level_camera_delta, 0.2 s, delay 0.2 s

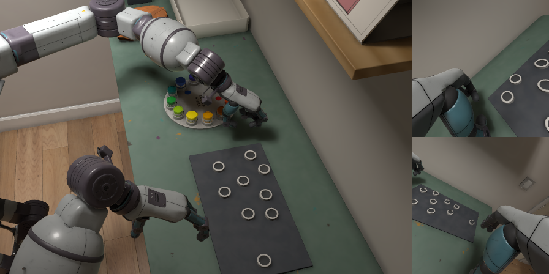R -80 860 495, 0 100 0, 100 0 6, 119, tips 21 -14 152, 30 130 154, 6 130 155. L 122 1016 959, 1 100 0, -100 1 0, 20, tips 24 -30 133, 26 -86 134, 8 -54 90. Base. Camera 1088, 0 74 67, 100 0 0

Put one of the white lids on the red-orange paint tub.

R500500500t500500500i500500500 L514515460500507498507t500505500i499495501m500500503 B500500500
